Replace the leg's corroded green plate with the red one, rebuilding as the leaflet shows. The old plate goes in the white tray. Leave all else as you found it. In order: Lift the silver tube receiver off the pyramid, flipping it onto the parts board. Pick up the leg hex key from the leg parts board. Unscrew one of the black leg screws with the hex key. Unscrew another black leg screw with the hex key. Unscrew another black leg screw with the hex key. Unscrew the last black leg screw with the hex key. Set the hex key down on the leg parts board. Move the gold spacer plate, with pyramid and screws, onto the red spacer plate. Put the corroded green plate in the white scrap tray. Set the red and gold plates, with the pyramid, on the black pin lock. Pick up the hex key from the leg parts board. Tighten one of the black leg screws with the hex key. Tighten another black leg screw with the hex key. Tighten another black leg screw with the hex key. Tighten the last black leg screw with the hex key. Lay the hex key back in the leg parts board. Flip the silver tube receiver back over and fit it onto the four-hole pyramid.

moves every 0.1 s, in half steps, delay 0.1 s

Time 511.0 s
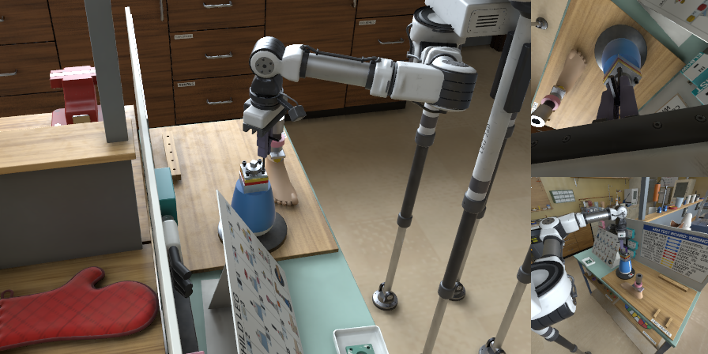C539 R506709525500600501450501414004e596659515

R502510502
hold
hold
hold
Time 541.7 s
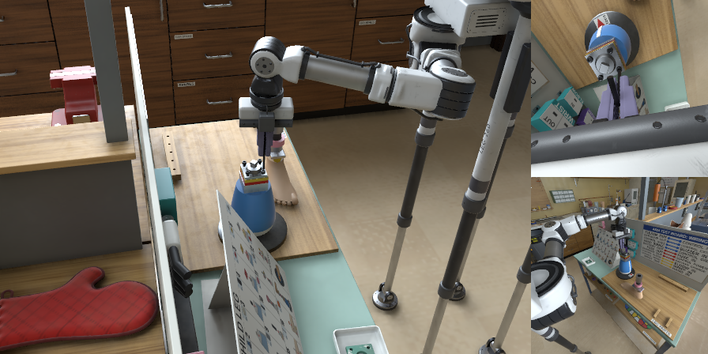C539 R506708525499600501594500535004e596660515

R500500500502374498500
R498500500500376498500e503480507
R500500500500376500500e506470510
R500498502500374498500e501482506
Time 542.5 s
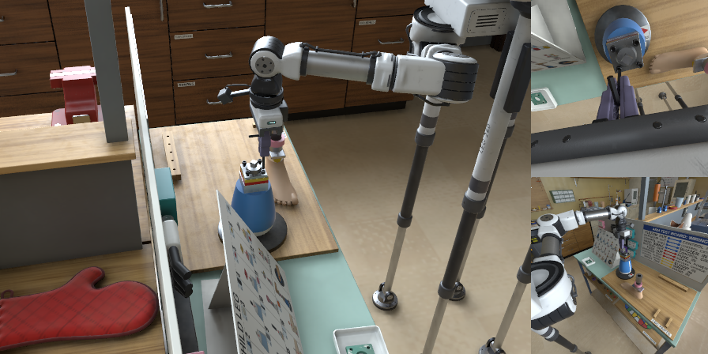C539 R506708525500600502451498587004e597655516

R500502500500376498500
R500502498500382498500
R500506500500414500500e500504498
R500506500500452500500
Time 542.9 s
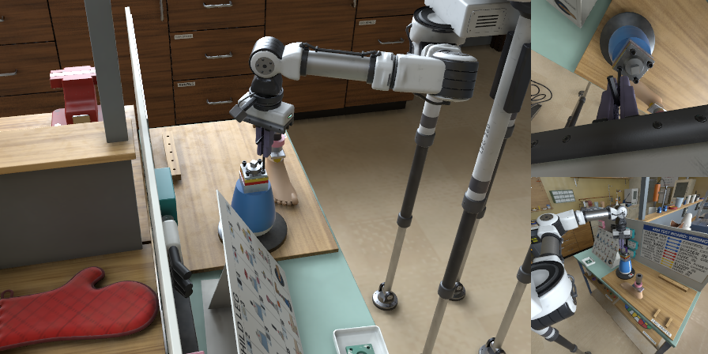C539 R506709525500600501404499528004e597654516

R500510500502482500500e500524492
R500512500e498526491
Re497520493
hold
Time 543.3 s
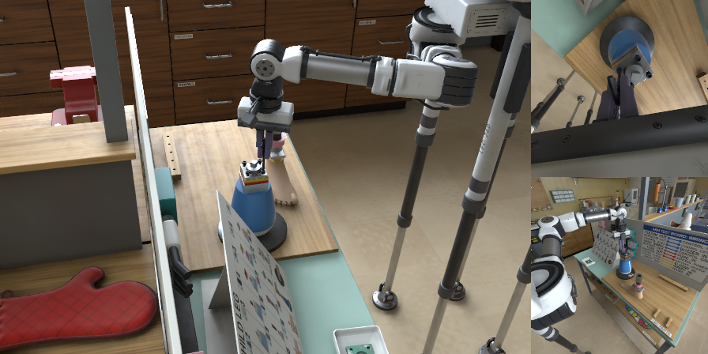C539 R506710525499600501402499520004e596658515

hold
R500508500500546500500
R500508500500592500500
R500508500500616500500e495528493
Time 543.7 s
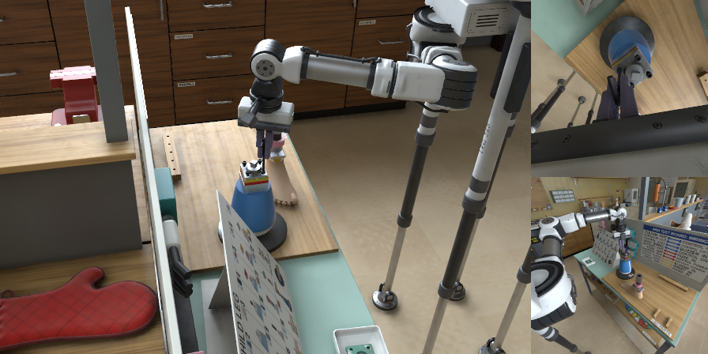C539 R506710525499600501408499538004e596661514

R500504502500618500500e497520495
R500504502500618500500
R500504502500620500500e495526495
R500504502500620500500
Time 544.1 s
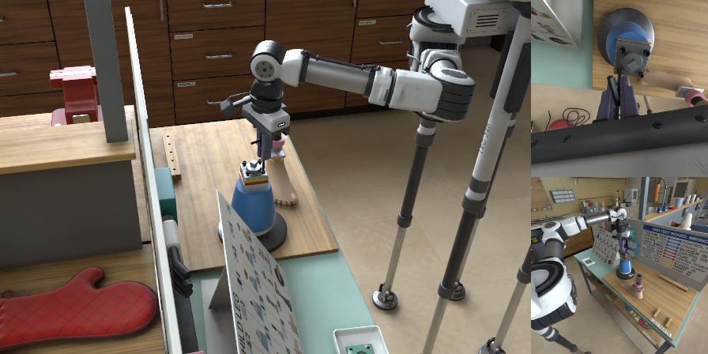C539 R506710525500600501463499593004e595665513

R500504502500620502500e497522495
R500504502500618502500
R500504502500618500500e497518497
R500504502500618500500
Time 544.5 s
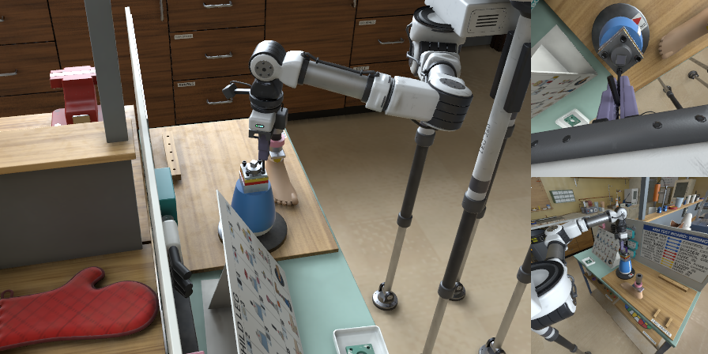C539 R506710525499600501551500586004e594670513

R500504502500620500500e498518498
R500504502502620500500e504492501
R500504502500620500500e506486501
R502504500500618500500
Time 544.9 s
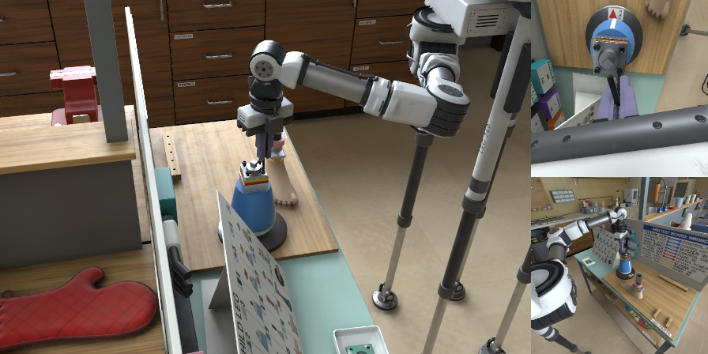C539 R506710525500600501598500521004e594669513

R502504500500610500500e498514498
R500504500502574500500
hold
hold
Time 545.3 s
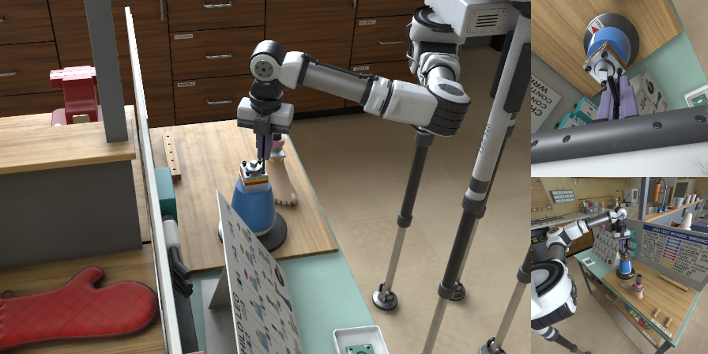C539 R506710525499600501595501470004e594671512

hold
R500494502e502486502
R500486502500494500500e505468505
R500484502500456500500e508454508
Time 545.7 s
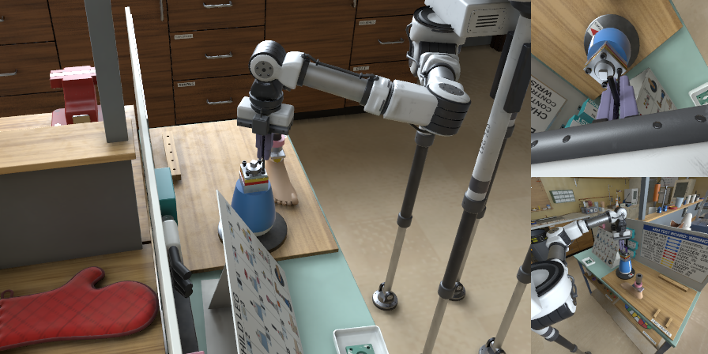C539 R506709525500600501596501473004e594669513

R502490500500412500500e507460508
R500498498500386498500e505468507
R500500498502382498500
R500500500502382498500
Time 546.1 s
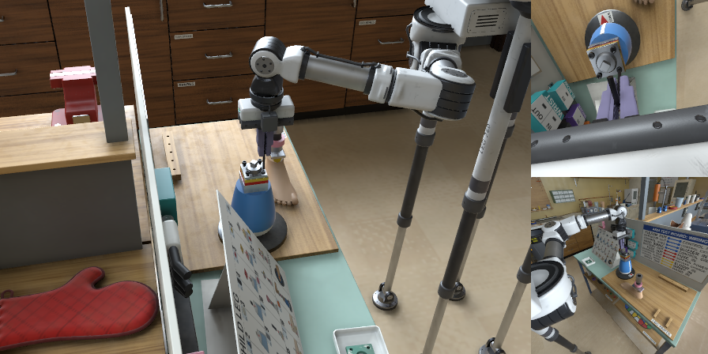C539 R506708525500600502593500538004e596662514

R500500500500382500500
R498500500500382500500
R500500500500380498500e502472509
R500500500500380498500
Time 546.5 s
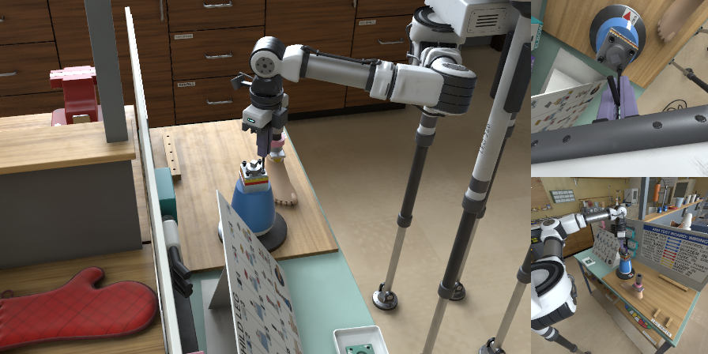C539 R506708525499600502536499593004e596659515

R500498500500382498500e502468511
R500500500502382500500
R500500500502382500500e500504498
R500502500502380498500
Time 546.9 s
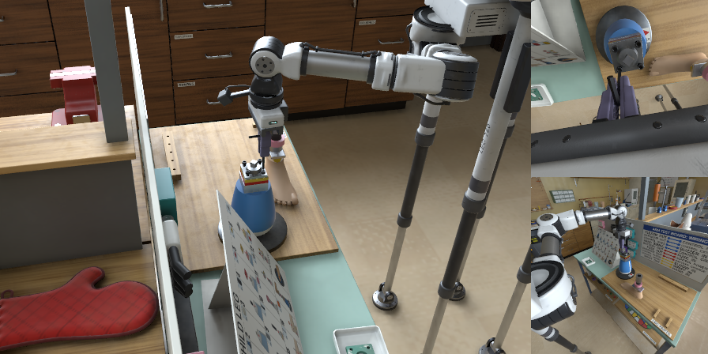C539 R506708525499600502447498585004e597655516

R500500500500380498500
R500500498500382498500e500506498
R502502500500388500500
R500506500500418500500
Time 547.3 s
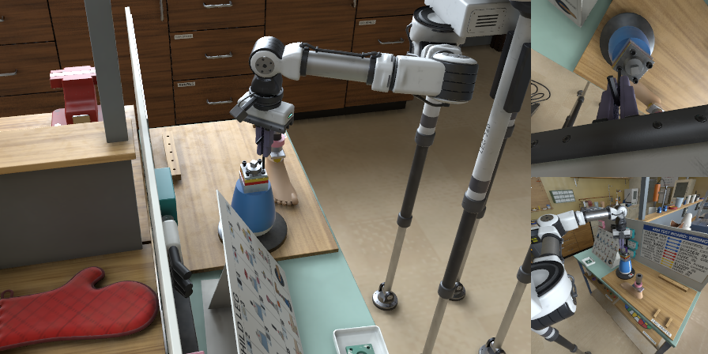C539 R506709525499600501403499522004e597657516

R498506500500456500500
R500510500500484500500
R500512500
R500508500500498500500
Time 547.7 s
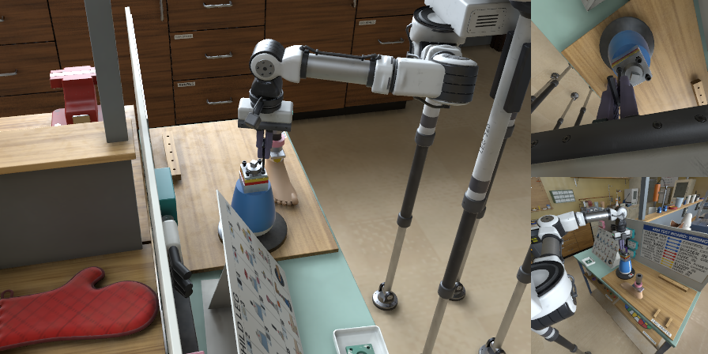C539 R506710525499600501401499511004e597656516

R500508500
hold
hold
R500508500500526500500
R500508500500552500500
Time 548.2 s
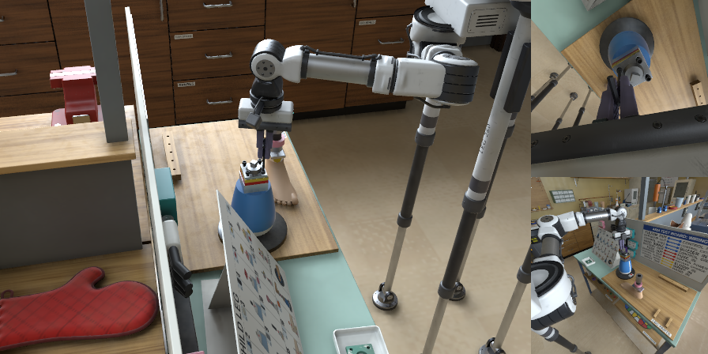C539 R506710525499600501401499515004e597657516

R500508500500566500500
R500504500500566500500e497516495
R500504500500566500500
R500504500500566500500
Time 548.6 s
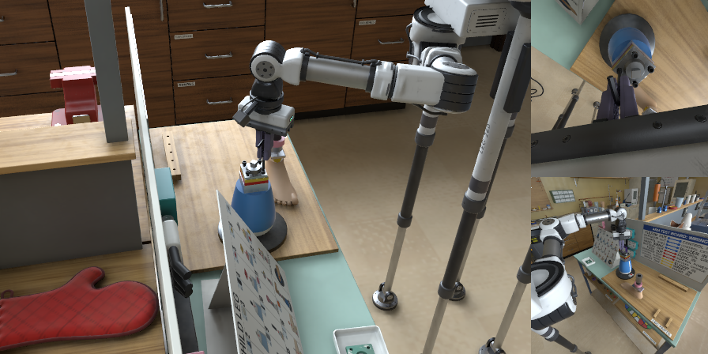C539 R506710525499600501414499551004e596660514

R500504500500566500500e497512497
R500504502500566500500
R500504502500566500500
R500504502500566500500
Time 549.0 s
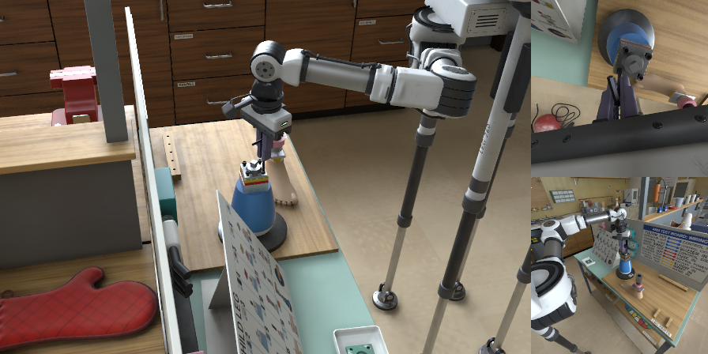C539 R506710525499600501450498586004e596663514

R500504500500566500500e497512497
R500504502500568500500
R500504502500568500500
R500504502500566500500
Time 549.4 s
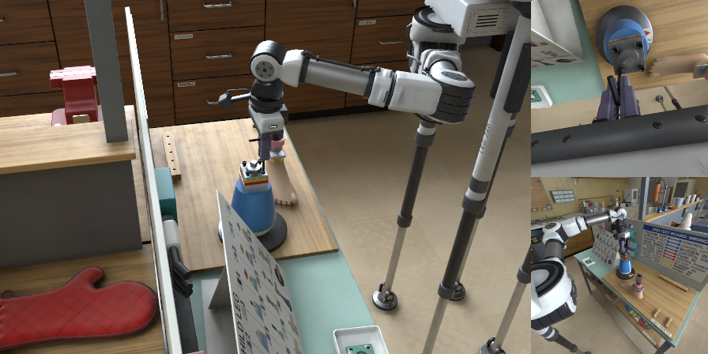C539 R506710525499600501487499599004e595666513

R500504500500566500500e498510498
R500504500500566500500
R500504500500566500500
R500504502500566500500
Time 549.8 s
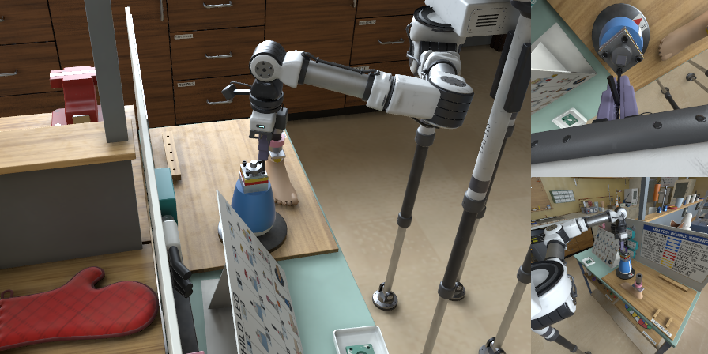C539 R506710525499600501531499595004e595668513

R500504502500566500500e496510499
R500504502500566500500
R500504500500566500500
R500504500500568500500e500510498
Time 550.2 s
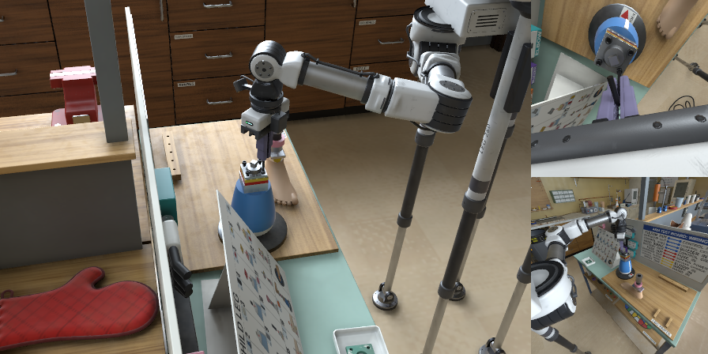C539 R506710525499600501569500572004e594670512

R500504500500568500500
R500504502500564500500
R500504502500550500500
R500504502500536500500
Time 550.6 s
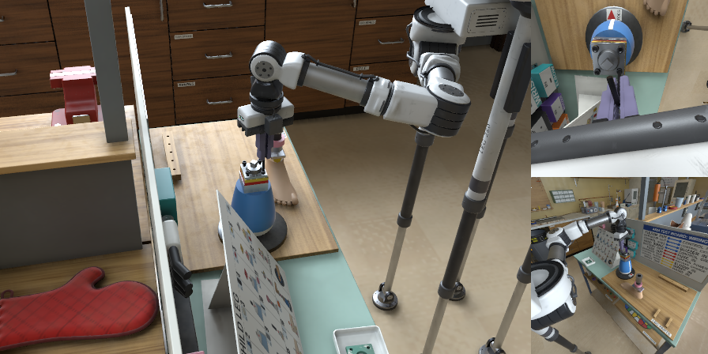C539 R506710525499600501594500534005e594672512

R500500500500496500500
hold
hold
hold
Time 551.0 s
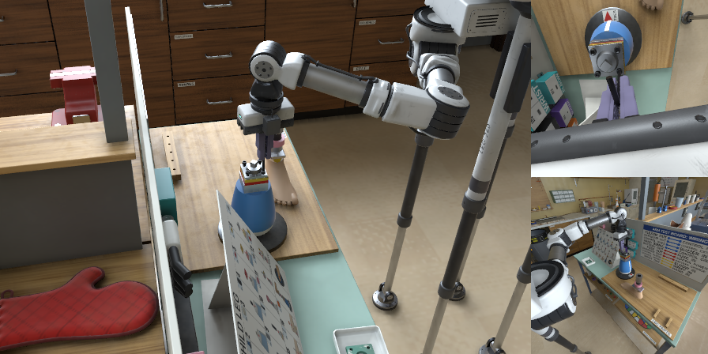C539 R506710525499600501594500535005e594672512

hold
R500478500e503468505
R500460500500492500500e506446510
R500460500500454500500e504444511
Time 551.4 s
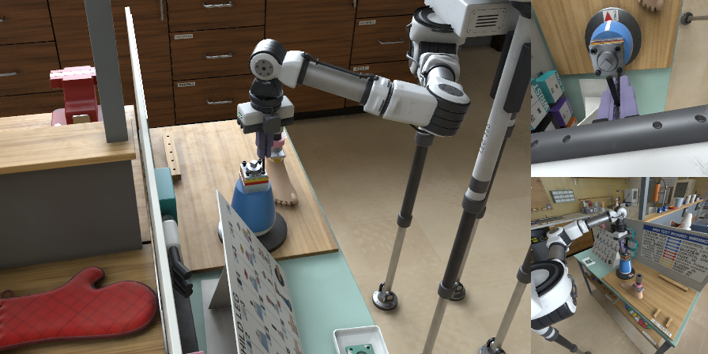C539 R506706525499600501592500539005e594667513

R500480500502410498500e502462509
R496494501502384498500e500470508
R489498506500380500500
R483500513500380500500
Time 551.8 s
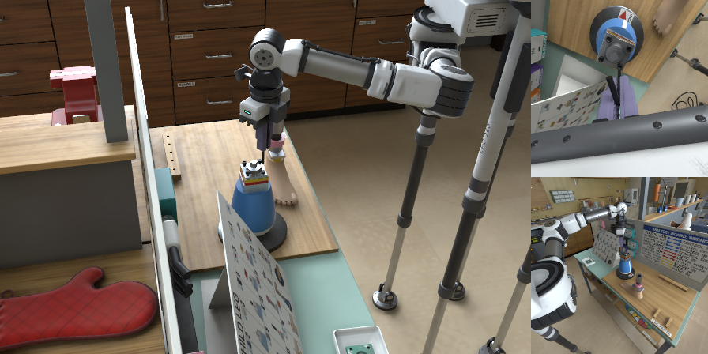C539 R505704526499600501538499592005e594661515

R476498515500380500500
R472500516502378498500
R469500520502378498500e472474516
R469500520502378500500e473468519
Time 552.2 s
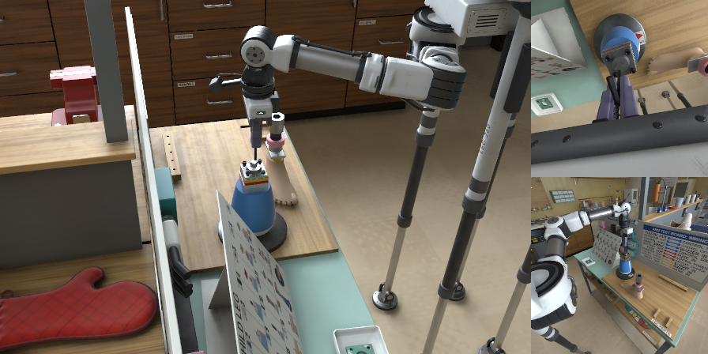C539 R499704530500600502457498590005e589657517

R473498519500378500500e478468518
R481500512500378500500e481486510
R486500507502378498500e485504503
R493510505502378500500e492512498
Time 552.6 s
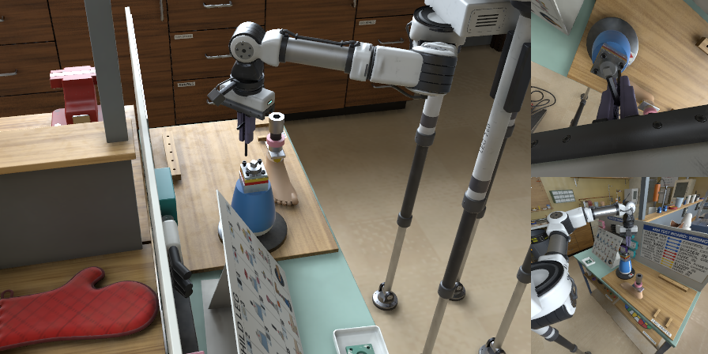C539 R496704532499600502404499528005e586654520

R498514502502380500500
R502518500500380498500e499512496
R500516500502378498500e499510496
R500512502500378498500e500496502
